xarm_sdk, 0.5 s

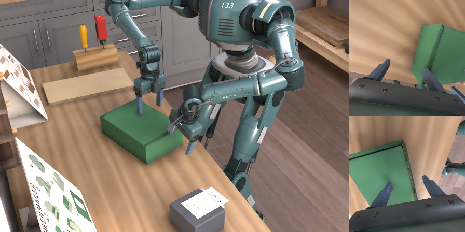R 445 -12 894, 8 0 -100, -100 1 -8, 81. L 493 200 873, -1 -30 -95, -6 -95 30, 86. Base. Camera 1399 1190 1877, -55 -62 -56, -73 68 -2
right.set_servo_cartesian([445.3, -12.4, 893.5, -175.5, -0.1, -90.6])
right.set_gripper_position(623)
left.set_servo_cartesian([492.8, 200.3, 872.6, 162.6, -0.7, -3.5])
left.set_gripper_position(663)
base.move(0.0, 0.0, 0.0)

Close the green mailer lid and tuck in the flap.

right.set_servo_cartesian([445.4, -12.6, 882.7, -180.3, -0.2, -90.6])
right.set_gripper_position(621)
left.set_servo_cartesian([490.8, 202.3, 862.2, 164.7, -0.1, -3.6])
left.set_gripper_position(659)
base.move(0.0, 0.2, 0.0)
